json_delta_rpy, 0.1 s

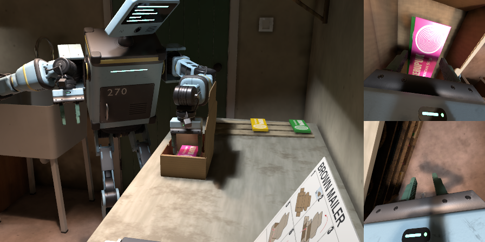R 438 -291 146, 41 -1 -91, 2 -100 2, 40. L 652 96 52, 2 3 -100, -52 -86 -3, 82. Base. Camera 1809 -360 556, -89 34 -30, 35 94 0

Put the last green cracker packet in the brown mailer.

{"left": {"position": {"x": -0.3, "y": 0.2, "z": 15.1}}}
